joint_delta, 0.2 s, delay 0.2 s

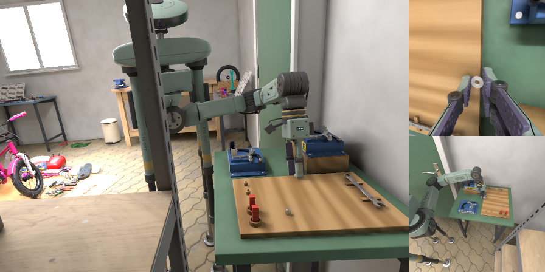R joints -103 92 73 106 82 90 93, 590 357 848, 27 -4 -96, -95 13 -27, 16. Torso joints 542. Base. Camera 1189 61 1177, -95 7 -31, 10 99 -9

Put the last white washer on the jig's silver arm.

R504522482491480518487498 B500500500
